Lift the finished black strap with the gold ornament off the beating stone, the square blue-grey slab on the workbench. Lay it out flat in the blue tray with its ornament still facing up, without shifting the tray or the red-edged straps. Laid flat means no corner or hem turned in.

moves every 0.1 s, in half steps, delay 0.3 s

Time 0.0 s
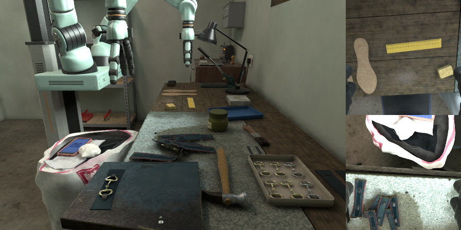C519 R456530453500600500506500600152t500408677i515590678m485590678e394407487 L522532578500600500494500400152t500592677i515409678m485409678e456425623

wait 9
R500500496500502500500
R503504477500510500500t500504500i500497500m500497500
R504510455500522500500t500507500i500493500m500493500
R506514434500530500500t500509500i500490500m500490500
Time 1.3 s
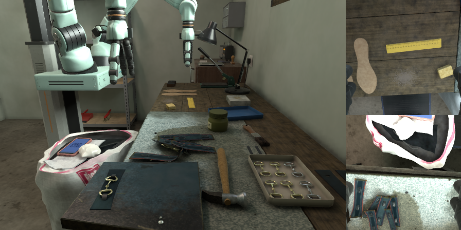C519 R456530453500600500506500600152t500408677i515590678m485590678e394407487 L522532578500600500494500400152t500592677i515409678m485409678e456425623

R507516423500536500500t500510500i500490500m500490500
R507516419500538500500t500509500i500490500m500490500
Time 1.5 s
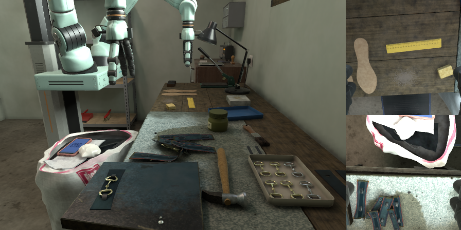C519 R457530450500600500511500599152t500411677i515588678m485588678e394408486 L522532578500600500494500400152t500592677i515409678m485409678e456425623

R507518419498538499500t500507499i500490499m500490499
R507518419498538499500t500506499i500490499m500490499
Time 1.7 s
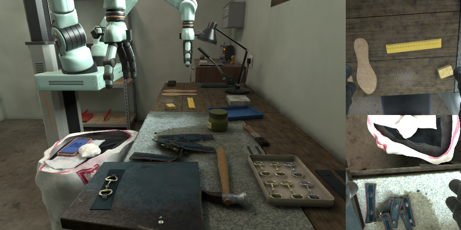C519 R457532443500600500523500597141t500417677i515581679m485581679e397410484 L522532577500600500494500400152t500592677i515409678m485409678e456425623

R507518419498536499500t500506500i500490500m500490500
R507518419498536499500t500507500i500490500m500490500
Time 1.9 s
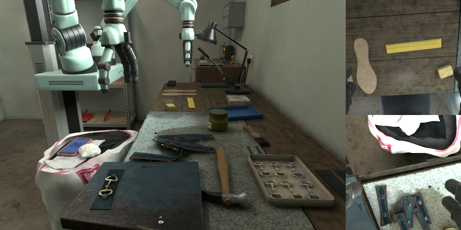C519 R458534434500600501537499593129t500423677i515574679m485574679e400413480 L522532577500600500494500400152t500592677i515409678m485409678e456425623

R507520419498538499500t500508500i500489500m500489500
R506520420498538499500t500508500i500489500m500489500
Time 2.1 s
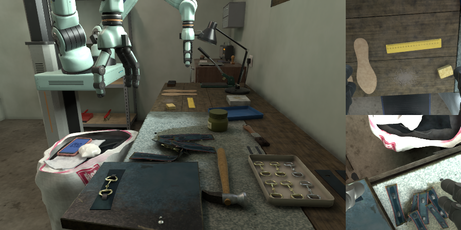C519 R459536425500600500549500587118t500427676i515568678m485568678e404416476 L522532578500600500494500400152t500592677i515409678m485409678e456425623

R506522420500538500500t500508500i500489500m500489500
R506522420500538500500t500508500i500488497m500488497
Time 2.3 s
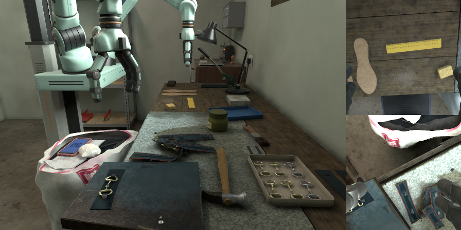C519 R460538417500600500560500580108t500431677i515561678m485561678e407420472 L522532577500600500494500400152t500592677i515409678m485409678e456425623

R509524419498538499500t500509500i500488492m500488492
R508524421498536499500t500509500i500489488m500489488
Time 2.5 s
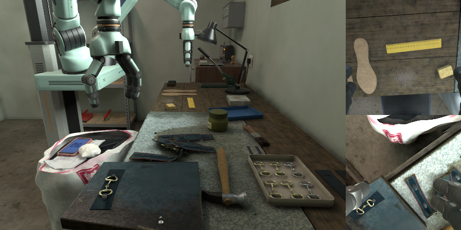C519 R460540408500600500571500570096t500436677i515555678m485555678e411425468 L522532577500600500494500400152t500592677i515409678m485409678e456425623

R508526421498536499500t500509500i500490486m500490486
R506530420498538499500t500510495i500496492m500496492
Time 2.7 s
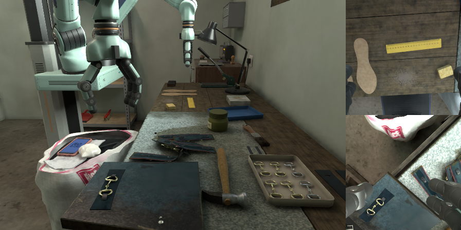C519 R461542400500600501580500560083t500441677i515547676m485547676e414431464 L522532577500600500494500400152t500592677i515409678m485409678e456425623

R507532423498538499500t500510490i500496495m500496495
R507532428497536501500t500510486
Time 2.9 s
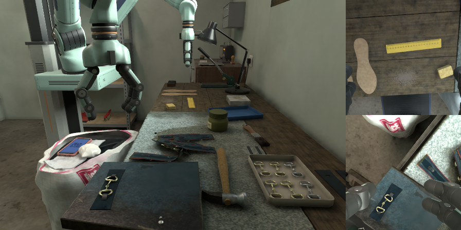C519 R462545392500600501587500548069t500447677i515539668m485539668e417437460 L522532578500600500494500400152t500592677i515409678m485409678e456425623

R507534432497534501500t500509487
R505538440498532499500t500503494
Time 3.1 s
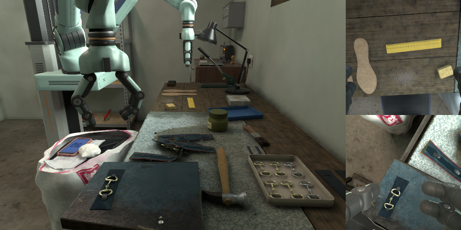C519 R463548383500600501594500535059t500454674i515535662m485535662e420445455 L522532577500600500494500400152t500592677i515409678m485409678e456425623

R503542448498530499500t500501496
R503538463498524499500t500502499
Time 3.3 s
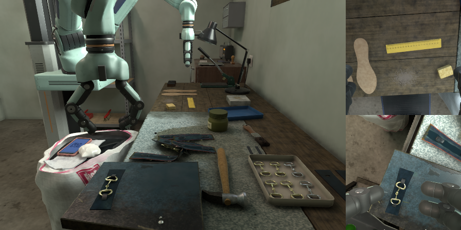C519 R464552376499600501597500523050t500461664i515534661m485534661e423454451 L522532577500600500494500400152t500592677i515409678m485409678e456425623

R503534481498518499500t500500502i500498499m500498499
R502520492498510499500t500502502i500496499m500496499
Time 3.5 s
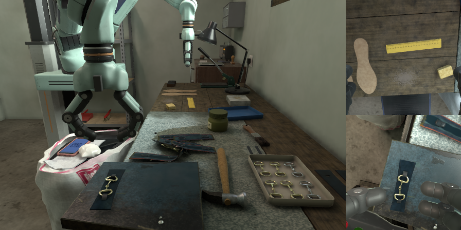C519 R464556370500600501599500511047t500463660i515533661m485533661e425465448 L522532577500600500494500400152t500592677i515409678m485409678e456425623

Rt500501499i500499500m500499500
Ri500499500m500499500
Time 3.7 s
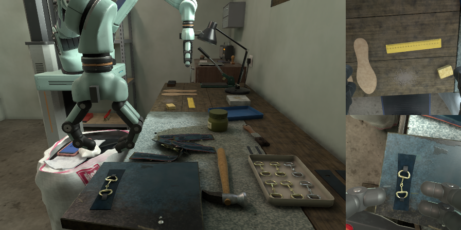C519 R464560366500600501600500503046t500464659i515533661m485533661e426475445 L522532577500600500494500400152t500592677i515409678m485409678e456425623

Rt500501498i500502500m500502500
R500500500
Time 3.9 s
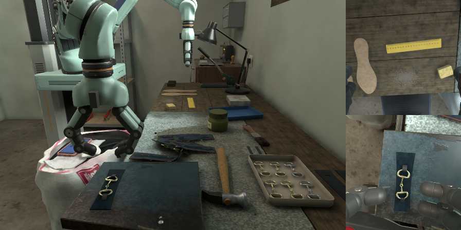C519 R465562366500600500600500500044t500465661i515531660m485531660e426478445 L522532577500600500494500400152t500592677i515409678m485409678e456425623

R501518494498500499500
R500542487496500498500
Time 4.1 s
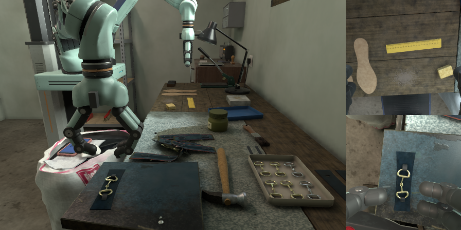C519 R464562366500600500600500500043t500465659i515531660m485531660e426478445 L522532577500600500494500400152t500592677i515409678m485409678e456425623

R501556485496500498500
R502554487496500498500
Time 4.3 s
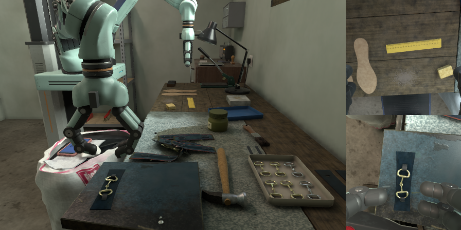C519 R465562366500600500600500500044t500466658i515532660m485532660e426477445 L522532578500600500494500400152t500592677i515409678m485409678e456425623

R500548491496500498500
R498544495
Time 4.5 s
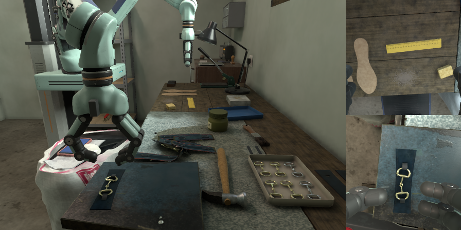C519 R465568364500600499600500500044t500466658i515533660m485533660e426481444 L522532577500600500494500400152t500592677i515409678m485409678e456425623

R499538497
R501532498
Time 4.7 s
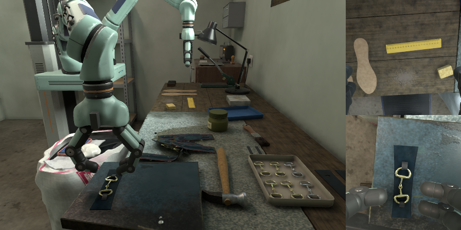C519 R465573363501600498600499500044t500466658i515533660m485533660e426486443 L522532577500600500494500400152t500592677i515409678m485409678e456425623

R503524499
R500520500
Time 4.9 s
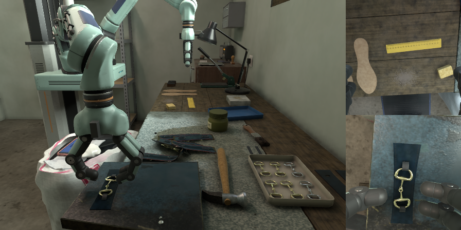C519 R464578363501600497600499500044t500466658i515533660m485533660e426489443 L522532577500600500494500400152t500592677i515409678m485409678e456425623

R500510500
hold
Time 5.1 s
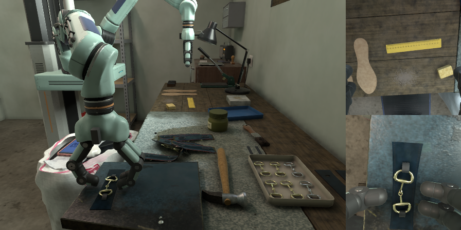C519 R465581362501600497600499500044t500466658i515533660m485533660e426492443 L522532577500600500494500400152t500592677i515409678m485409678e456425623

Ri500500501
Rt500500501
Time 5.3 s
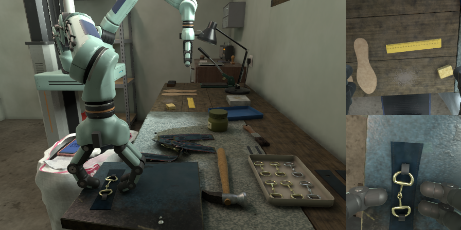C519 R465582362501600497600499500044t500466658i515533659m485533660e426493442 L522532578500600500494500400152t500592677i515409678m485409678e456425623

Rt500502501m500499500
Rt500505501i500496501m500496500
R500504500t500509500i500493500m500492500
Rt500511500i500490500m500490500
Rt500509500i500489500m500490500
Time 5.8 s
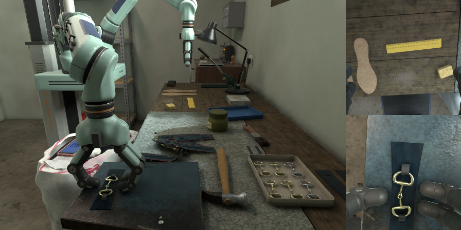C519 R465582362501600497600499500044t500466658i515533659m485533660e426493442 L522532578500600500494500400152t500592677i515409678m485409678e456425623

Rt500499499i500499500m500499499
Rt500502498i500497499m500497498
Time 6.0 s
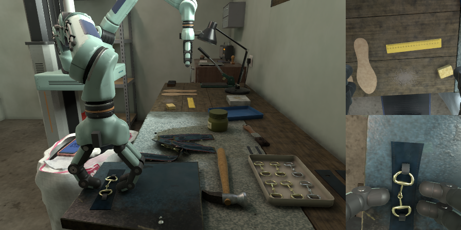C519 R465582362501600497600499500036t500471659i515530660m485529660e426493442 L522532578500600500494500400152t500592677i515409678m485409678e456425623

Rt500505497i500496498m500495497
R499502502
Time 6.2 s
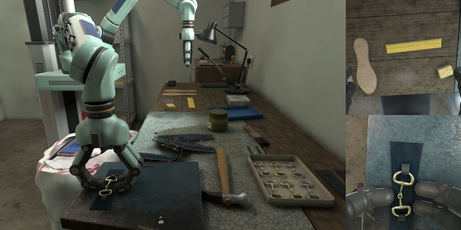C519 R465582362501600497600499500025t500476659i515524660m485524660e426493442 L522532578500600500493500400152t500592677i515409678m485409678e456425623

Rt500506498i500495499m500494499
R500498500t500505498m500495499
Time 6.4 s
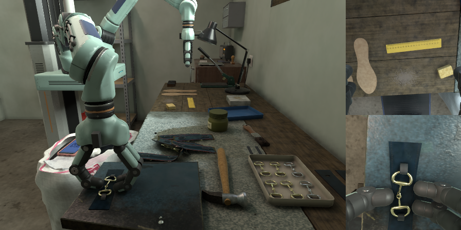C519 R465583362501600497600499500026t500475658i515523659m485524660e426494442 L522532577500600500493500400152t500592677i515409678m485409678e456425623

R500496500t500505498i500495499
R500490500t500506498m500495498
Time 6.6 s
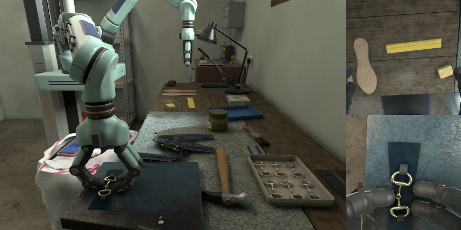C519 R465583362501600497600499500021t500478657i515522659m485521659e426493442 L522532577500600500494500400152t500592677i515409678m485409678e456425623

R500480500i500495498m500494498
R500472500t500506498
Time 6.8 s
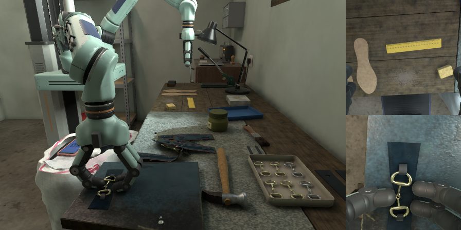C519 R465583362501600497600499500020t500478657i515521659m485521659e426493442 L522532578500600500494500400152t500592677i515409678m485409678e456425623

R500462500i500496499m500496499
R500450500
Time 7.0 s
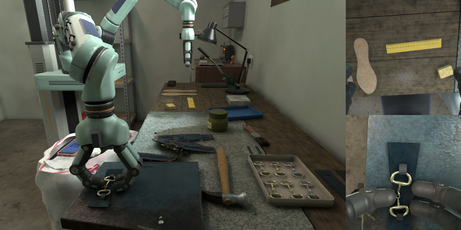C519 R465582362501600497600499500018t500479657i515520659m485520659e426492443 L522532577500600500494500400152t500592677i515409678m485409678e456425623

R500444500t500501500i500497500
R499446502t500500501i500498500m500500501
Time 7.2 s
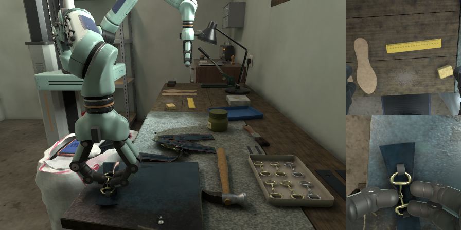C519 R465579362501600497600499500012t500483656i515518658m485516658e426490443 L522532577500600500494500400152t500592677i515409678m485409678e456425623

R499464502i500499501
R499484502t500500501
